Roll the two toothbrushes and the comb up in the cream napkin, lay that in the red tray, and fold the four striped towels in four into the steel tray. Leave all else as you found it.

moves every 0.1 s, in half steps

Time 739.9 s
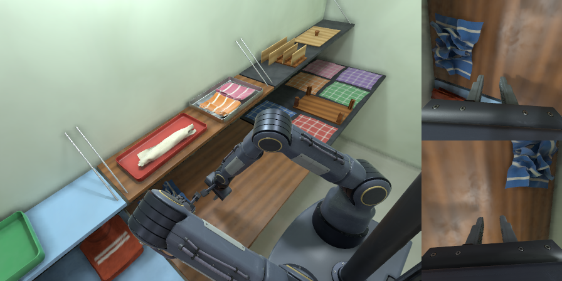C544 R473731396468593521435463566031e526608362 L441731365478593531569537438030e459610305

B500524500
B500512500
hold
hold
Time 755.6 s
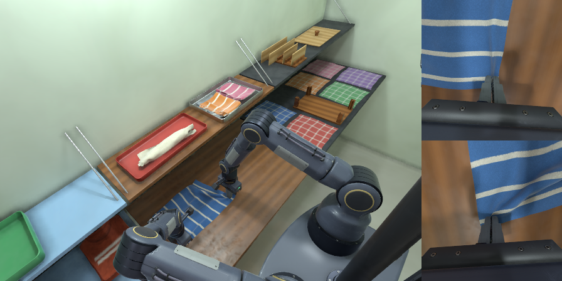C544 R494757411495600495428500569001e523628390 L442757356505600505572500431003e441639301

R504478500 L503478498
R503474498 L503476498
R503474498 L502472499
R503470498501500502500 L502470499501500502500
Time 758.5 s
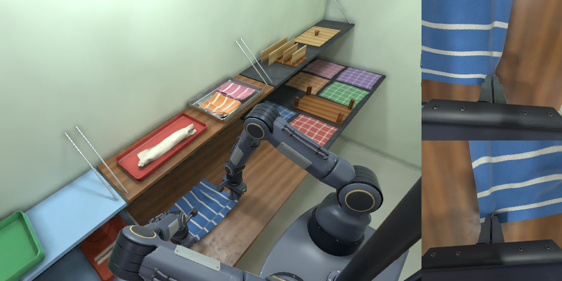C544 R499754406495600496428500569001e525622389 L447752351505600505572500431003e442632299

Re498504501
hold
hold
R503508501
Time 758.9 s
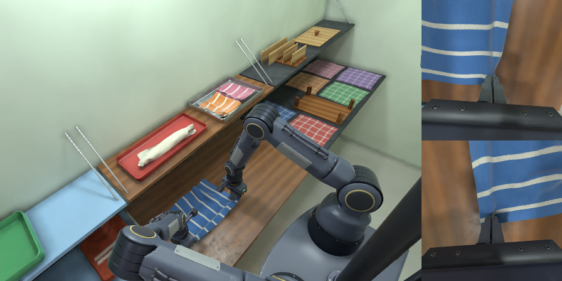C544 R500754406495600496428499569001e525622389 L447752351505600505572500431003e442632299

R502514499
R503512498
R502504499
hold
hold
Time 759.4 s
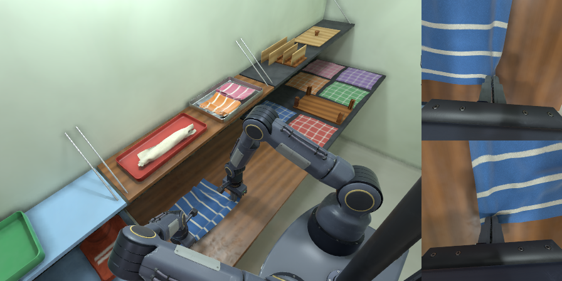C544 R500756406495600496428500569001e524624390 L447752351505600505572500431003e442632299

hold
R502498499498500501510
R502498499498500501509
hold
hold
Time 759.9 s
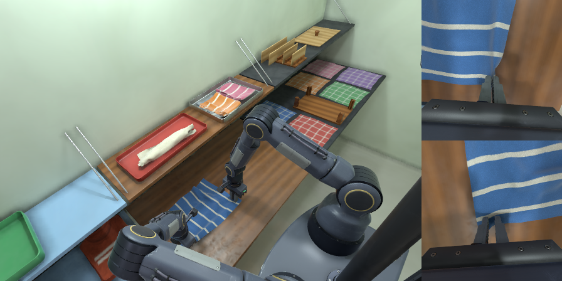C544 R500756406495600495428500569011e525624390 L447752351505600505572500431003e442632299

R502500499500500500509
hold
hold
hold
hold
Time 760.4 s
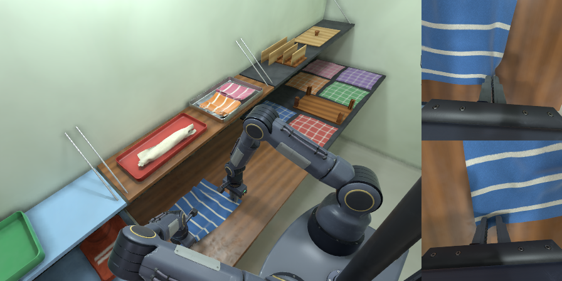C544 R500756406495600495428500569020e525624390 L447752351505600505572500431003e442632299

hold
R502498499500500500509
R500498500
R497498502500500500509
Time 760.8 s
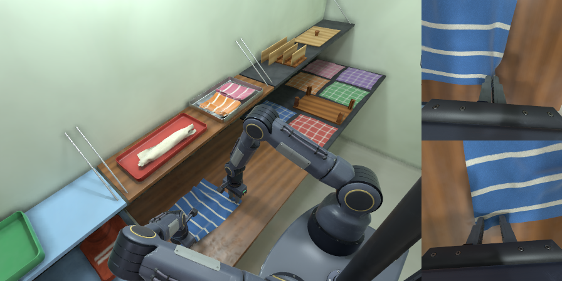C544 R500756406495600495428500569029e525624390 L447752351505600505572500431003e442632299

R496498505
R494496506
hold
R498498501
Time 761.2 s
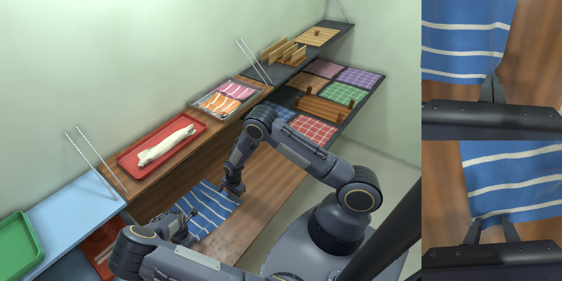C544 R498756407495600495428500569038e524625390 L447752351505600505572500431003e442632299

hold
hold
R512496493500500500497
R519496486
R516498488
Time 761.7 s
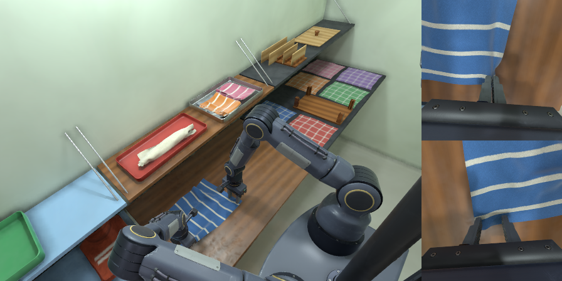C544 R500755405495600495428500569035e525624390 L447752351505600505572500431003e442632299

R507504493
R503512498
R503516498
hold
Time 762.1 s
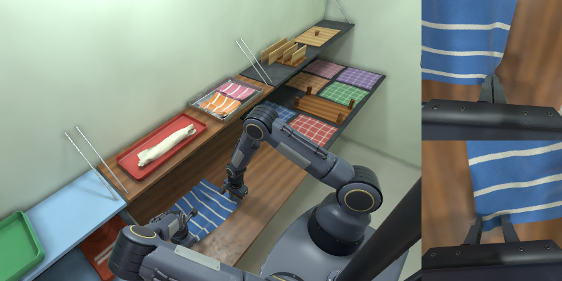C544 R501757405495600495428500569035e524625391 L447752351505600505572500431003e442632299

hold
hold
R502504499500500500495
hold
hold
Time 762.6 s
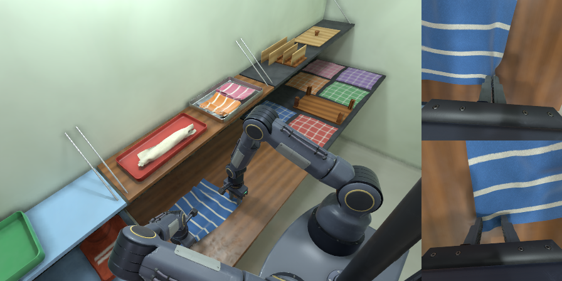C544 R501757405495600495428500569034e524625390 L447752351505600505572500431003e442632299

hold
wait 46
R503504498500500500494
hold
hold
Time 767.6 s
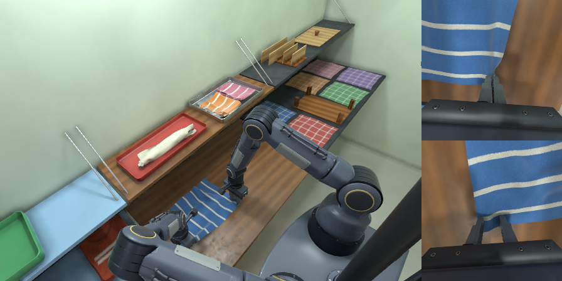C544 R501757405495600495428500569030e524625390 L447752351505600505572500431003e442632299

hold
hold
hold
R502504499500500500495
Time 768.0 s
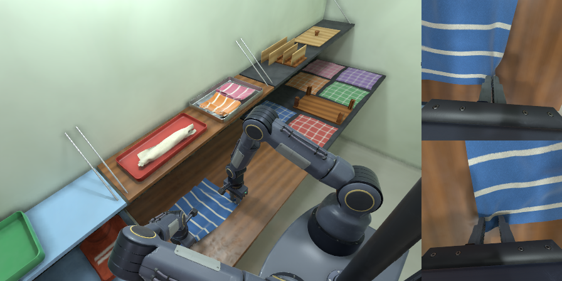C544 R501757405495600495428500569020e524625390 L447752351505600505572500431003e442632299

hold
hold
hold
R503504501498500501495
hold
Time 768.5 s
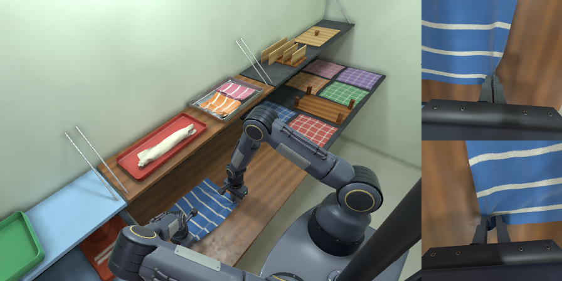C544 R501757405495600495428500569015e524625390 L447752351505600505572500431003e442632299

hold
hold
R502504499500500500495
hold
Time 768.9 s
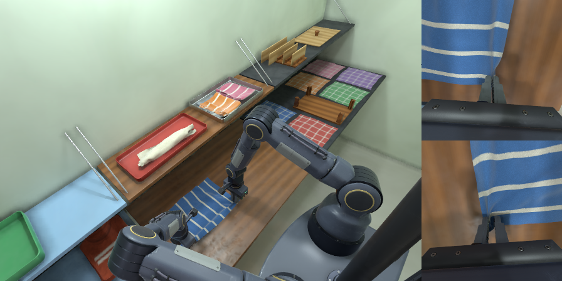C544 R501757405495600495428500569011e524625391 L447752351505600505572500431003e442632299

hold
hold
R503504498500500500497
hold
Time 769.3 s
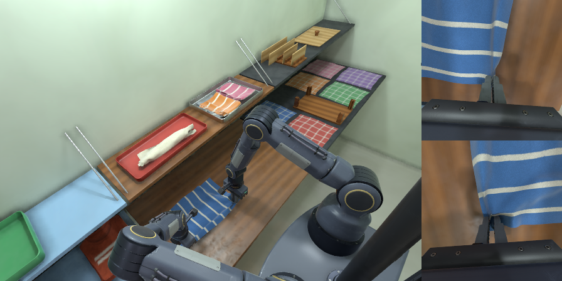C544 R501757405495600495428500569008e524625390 L447752351505600505572500431003e442632299

hold
hold
R504504500500500500497
hold
R503504498500500500497
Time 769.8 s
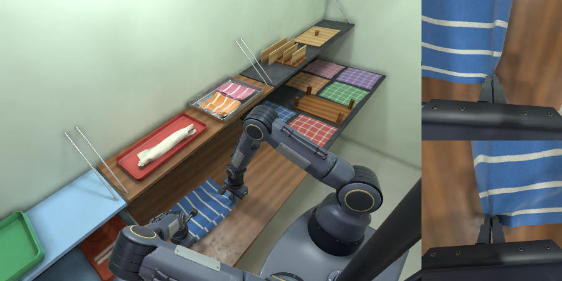C544 R501757405495600495428500569003e524625390 L447752351505600505572500431003e442632299

hold
hold
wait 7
R506498499 L503496498
R507490496 L506494494
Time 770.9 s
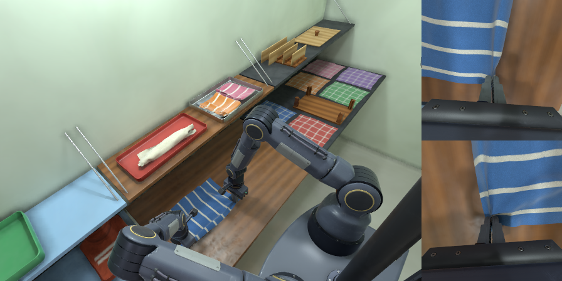C544 R501757404495600495428500569003e524625390 L447751351505600505572500431003e442632299

R508482495 L509490492
R510476494 L513488490
R512474493 L514486489
R513474490 L513484487
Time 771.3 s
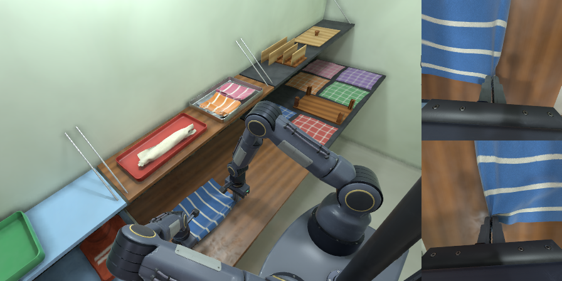C544 R503753403495600495428500569003e526621389 L449749349505600505572500431003e443629298

R514474489 L517482485
R518472487 L518480484
R521470485 L522476482
R523468481 L524472478
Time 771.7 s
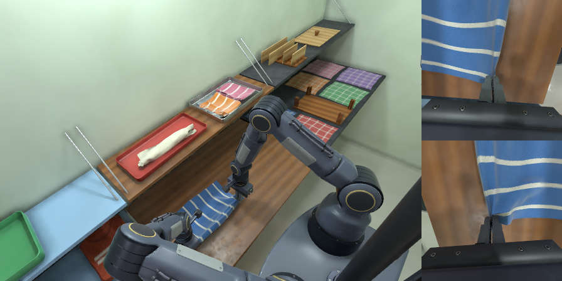C544 R506747400495600495428500569003e529615388 L453745345505600505572500431003e444624296

R525468480e513468483 L526470477
R527470479e513470483 L526470477
R527470479e514470484 L526472477
R526470477 L526472477
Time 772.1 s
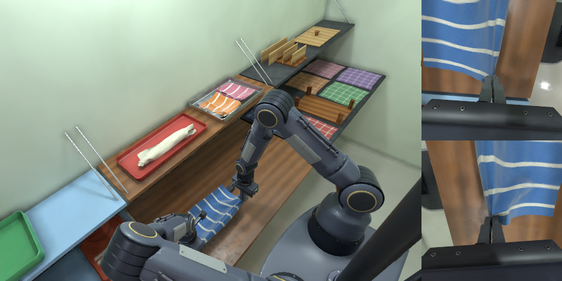C544 R511741396495600495428500569003e532608384 L458739341505600505572500431003e447618293

R526472477 L527474476
R527472479 L527474476
R528474478 L529474475
R527476479 L527474479
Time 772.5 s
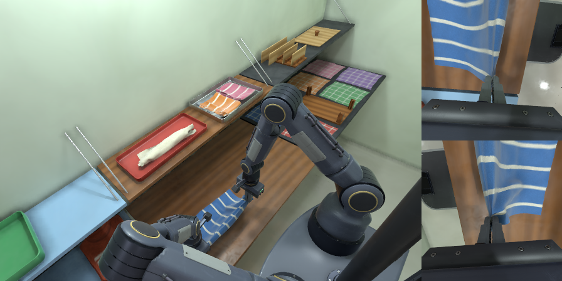C544 R516735391495600495428500569003e536602382 L463734336505600505572500431003e450611290

R518484487 L519484486
L508494495
hold
R502500499
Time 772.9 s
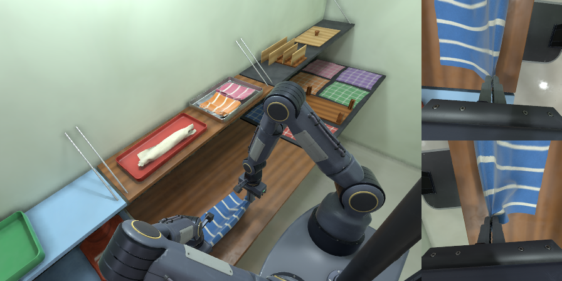C544 R517734390495600495428500569003e537600380 L465732335505600505572500431003e451609289

hold
hold
hold
R509510492500502500500 L502504499500504500500
R517520485500506500500 L500510500500506500500
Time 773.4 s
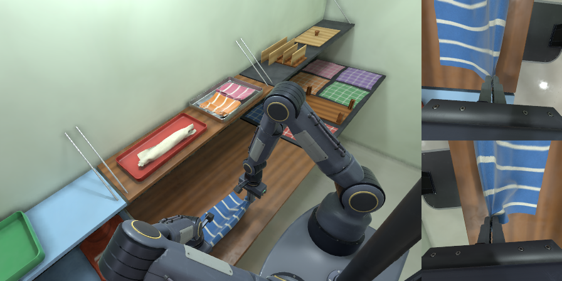C544 R518735389495600495428500570003e537600381 L465733335505600505572500430003e451609289

R518526487500508500500 L498514501500506500500e489518502
R513522490500506500500 L498514501500506500500
R505520497499504498500 L498514504500506500500
R499516503496502498500 L494512509497502499500
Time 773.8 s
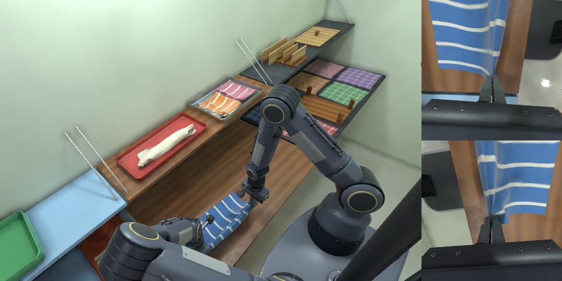C544 R520739387495600495431500573003e535604383 L464736335506600504569499427003e449613290

R495514508496500498500 L489512512496500498500
R493512511496500498500 L486510516495500496500
R488508515495500496500 L481508519495500496500
R486506518494500494500 L479508523494502494500
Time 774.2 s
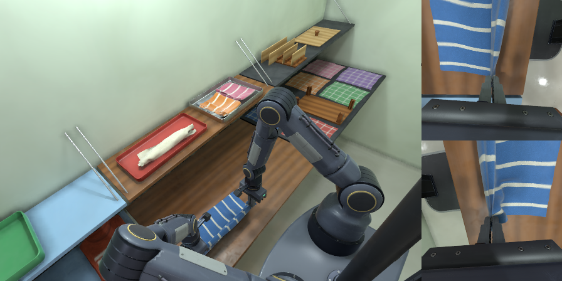C544 R518742389498600492431504573003e533607385 L461738338508600501569495427003e447617291

R483506525493500493500 L476506527494502494500
R479504527493500493500 L476506529493500493500
R479504527493500493500 L474504530493500493500
R481504526494498494500 L475506528494500494500
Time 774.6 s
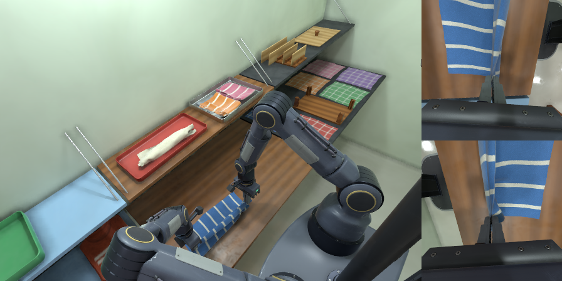C544 R514743395503599487432512572003e531611386 L456740345514599496568488427003e444624293

R484508524494498494500e483524503 L478510525495502496500
R487510520494500494500 L481514522492502495500
R486514518494500494500 L482518521492500495500
R488516519494500494500 L483520518495500496500
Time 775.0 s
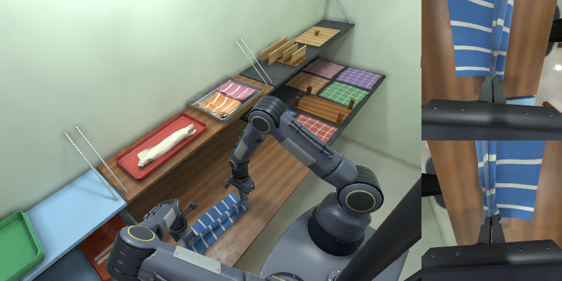C544 R510746399507598482432518571003e528616388 L451743350517598492566482428003e442631298

R490518518496500493500 L485522517495500496500
R491516515497500495500 L486522516494500494500
R491518513495498496500 L489522512494500494500
R493518511495498496500 L490522511495502496500
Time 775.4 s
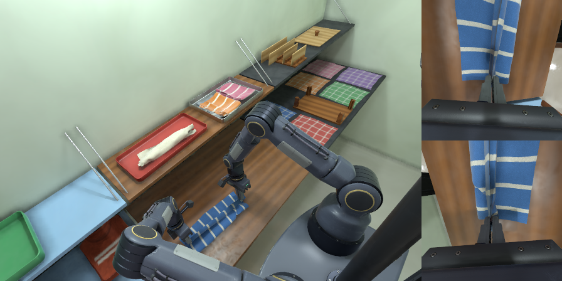C544 R508749403510597479432523570003e526622390 L448748353522597488566476428003e441639302

R495518508494500494500 L492522510493502497500
R495516508496500493500 L493522507493500497500
R499512506498500497500
L500504500
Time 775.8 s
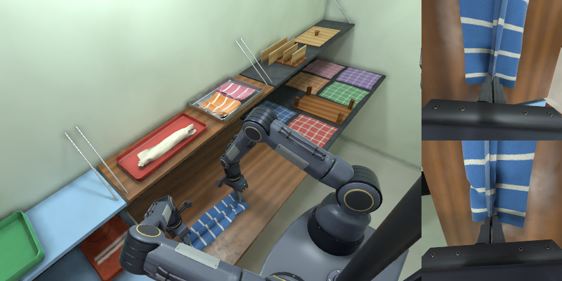C544 R506753404514596475433528569003e524627391 L447752355524596484565472429003e442644305

hold
hold
R507502496 L502502496
R509506492 L504508495
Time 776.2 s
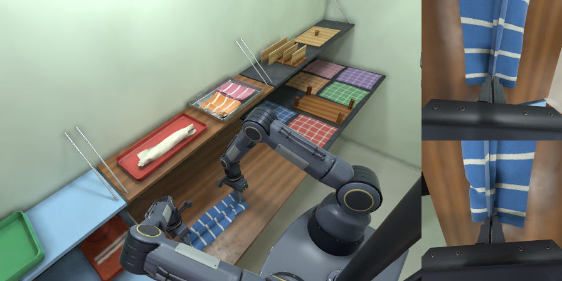C544 R506753404514596476433527569003e524627392 L447752355524596485565472429003e442644305

R513508490 L506512491
R511506491 L506512494
R510504494 L504506495
hold
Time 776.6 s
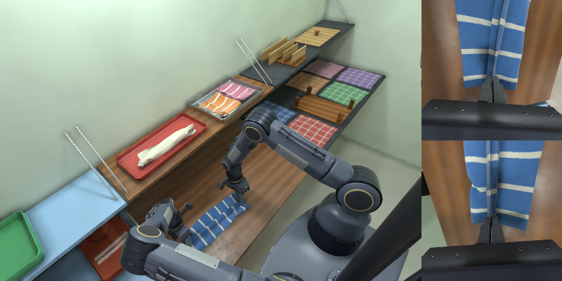C544 R508755402514596476433527569003e524628392 L448755354524596485565472429003e441645305

hold
hold
R503498501500500500510 L501500497500500500510
R501498502500500500506 L499500498500500500506
hold
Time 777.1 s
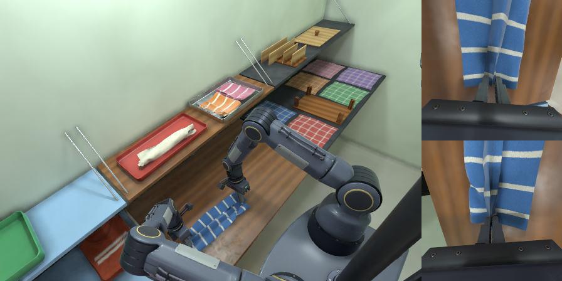C544 R508755403514596475433527569003e524628392 L447755354524596485565472429012e441646305

hold
L503498501
hold
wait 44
R500498500500500500507 L502498499500500500508
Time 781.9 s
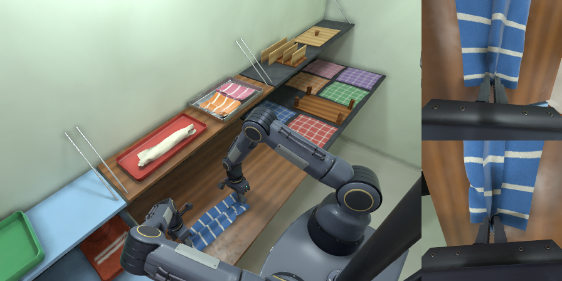C544 R508755403514596475433527569008e524628392 L448755354524596485565472429007e441646305

R498498501 L501498502
R498498504500500500514 L498496504500500500515
R498498504 L496496505
R496498505502500503518 L496498505502500503518
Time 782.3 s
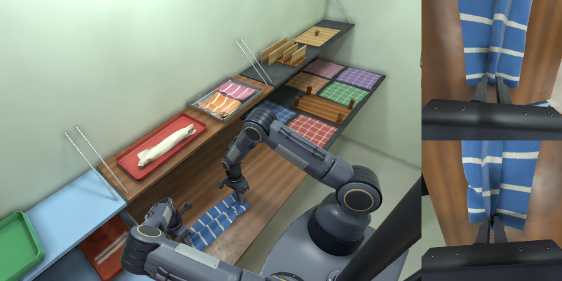C544 R507755403514596476433527569014e524628392 L447754355524596485565472429023e441646306

R492498510507500507500 L495498508507500507500
R488496515511500510507 L490496511511500510504
R485494517512502511500 L487494513512500511500
R481494519512502511504 L485494514512498511503e499492494
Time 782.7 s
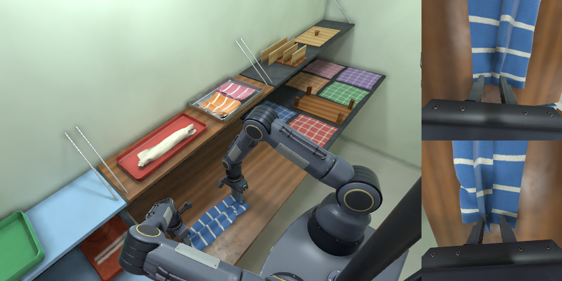C544 R504754407507598482432517571033e525626392 L444754357517598491566482427032e442644305

R482494521512502511500 L488494515512498511500e498492489
R485490517511500510503 L487490513511498510504
R486482516508500509500 L489482512510500508500
R487472513507500507505 L489472512508500509504
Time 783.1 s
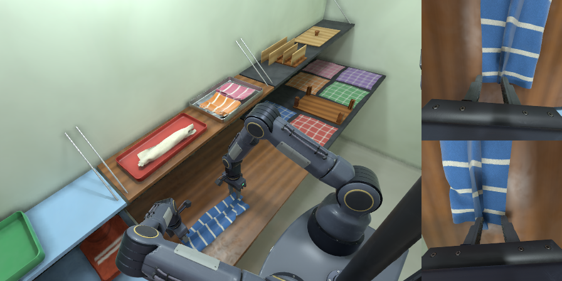C544 R501752410500599489431508572041e526624391 L441751360511599499568492427040e441641303

R490466511507502507500 L492464510507500507500
R493462504507506507503 L497460507506504506504
R500462496503512505500 L504460502507512503500
R500462486500518504503 L513460501506518501503
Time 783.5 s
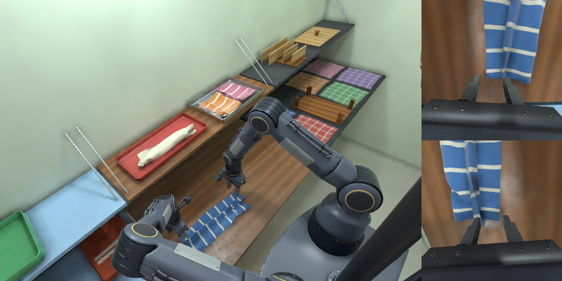C544 R499744411496600493435503576047e528617389 L441744361507600503564498423047e442634301

R503462475500522504500e506466472 L519458500504520500500
R504462465500522504504 L528458499503522498503
R508460457500522504500 L533456496504522500500
R508468464500518504500 L528464496504516500500
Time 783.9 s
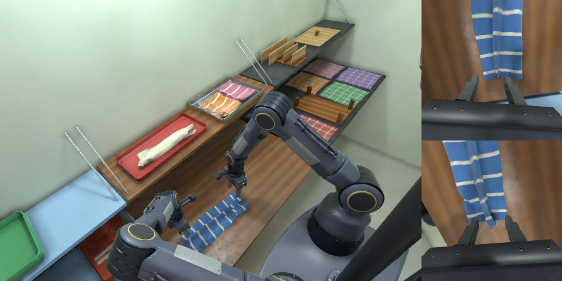C544 R500736403491599494448500585051e531609383 L446735361508600505552500415050e443628297

R506484480501508502500 L516482499
hold
L503500501
hold
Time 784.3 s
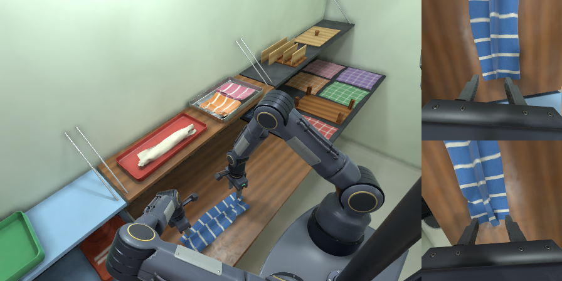C544 R500735402491599495450500586051e531607381 L447734361509599505551500414050e444627297

R501500497500508500500 L506500499500508500500
R499504491500520500500 L512506500500522500500
R499508487499530498500 L516510499498532501503
R500510486499534498500 L517510501499534503500
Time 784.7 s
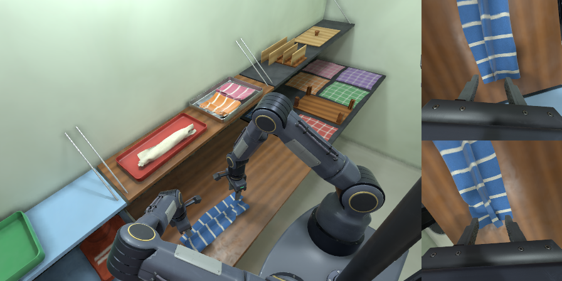C544 R500737400491600496463500593051e530607379 L449736361509600503536500407050e443628297

R500510486502536499503 L517508501501534502500
R500510486502536499500 L517510501501534502500
R500510486500534500504 L514512500499534503500
R500510488499534498500 L515512502499536503500
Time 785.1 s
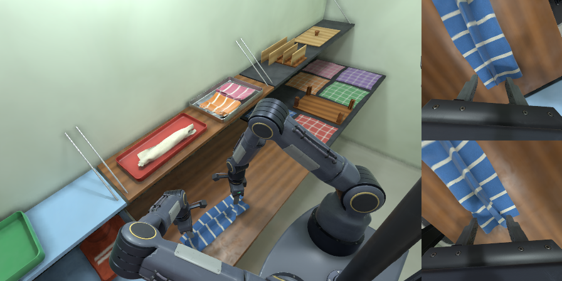C544 R500739398491600499488500599055e526609375 L452738361508600501512500401053e443630299

R500510488499534498500 L515510502501536502503
R499510487502534499500 L516510499500534500500
R499510487502536499500 L516510499498534501500e494520506
R500510488500534500500e478514469 L514510500499534503500e495518508
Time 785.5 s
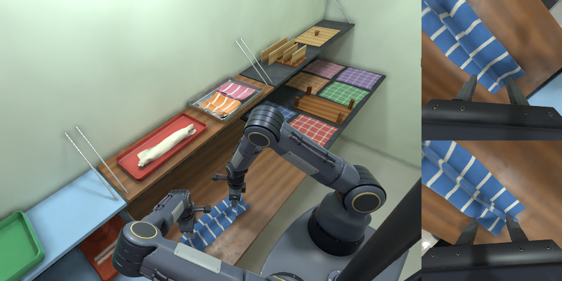C544 R499741395492600501513500599055e523611370 L455740362508600499487500401056e443633301

R501510490499534498503e481516469 L513512501501534502500
R501510490499534498500 L514512500501534502500
R498510489501534497500 L514510500501534502503
R498510489500530500500 L516510499501532502500
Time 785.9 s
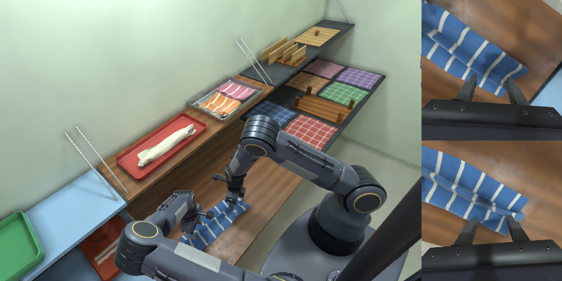C544 R498744393494600503536500593058e519613364 L458743362506600498464500407056e443636303

R500510488499530498500 L516512499501530502500
R500510488499530498500 L516512499501528502500
R497510488499528498500 L514510500501528502500
R498510489499528498500 L514510500501528502500
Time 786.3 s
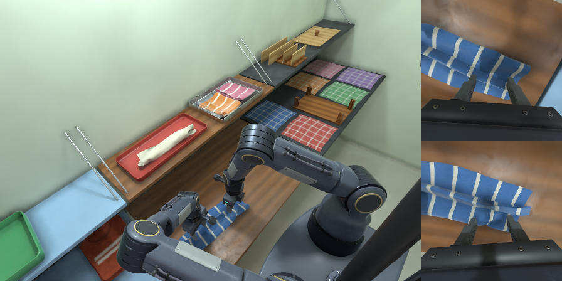C544 R498746391496600503555500584058e516616359 L460746362505600497445501416059e443637304

R499512491499528498503 L514512500501530502500
R499512491500530500500 L512512500501530502500
R500512493500530500500 L509512499501528502500
R501512494499528498500 L507514500502528503500
